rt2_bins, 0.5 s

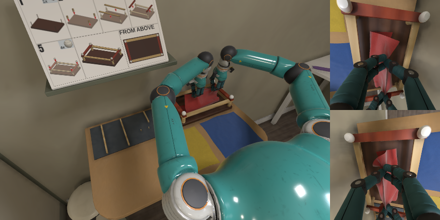R 610 -215 133, 21 0 -98, -98 -6 -21, 0, tips 0 -8 146, 12 4 148, -12 4 148. L 602 -83 135, 22 0 -98, 97 5 22, 0, tips 0 6 146, 12 -4 148, -12 -4 147. Base. Camera -29 322 719, 68 -24 -69, -36 -93 -3

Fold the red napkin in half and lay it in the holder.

0 127 129 162 129 96 128 255 128 128 128 128 128 128 128 128 128 127 129 161 129 97 128 255 128 128 128 128 128 128 128 128 128 128 128 128
